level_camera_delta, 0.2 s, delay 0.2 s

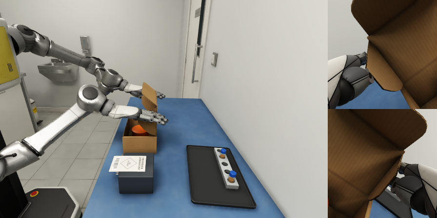R -78 363 592, 38 93 2, 93 -38 3, 39, tips 31 105 100, 29 155 104, 5 166 110, -19 157 105. L -87 363 850, 38 93 -2, -93 38 1, 40, tips 30 -104 102, 29 -155 105, 4 -166 110, -19 -156 105. Base. Camera 480, 2 40 92, 100 -4 0

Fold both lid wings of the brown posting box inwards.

R500500502499499500499t500500501i501499501m500500500 L499501482502493500501t500501500i500500500r500499499 B500500500
